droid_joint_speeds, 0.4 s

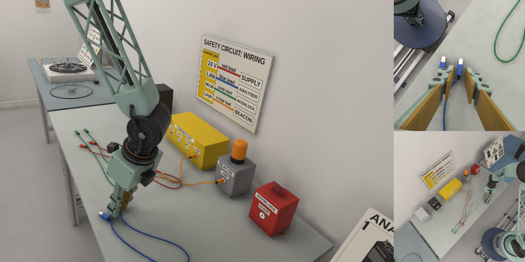R joints 60 36 120 16 41 -160, 364 -451 29, 2 33 -94, 100 -7 0, 26. Torso joints 49. Base. Camera -106 -872 626, 82 34 -46, 43 -90 11

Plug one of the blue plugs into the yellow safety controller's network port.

[0.00, 0.00, 0.00, 0.00, 0.01, 0.00, 1.00, 0.000, 0.000, 0.000, 0.000]
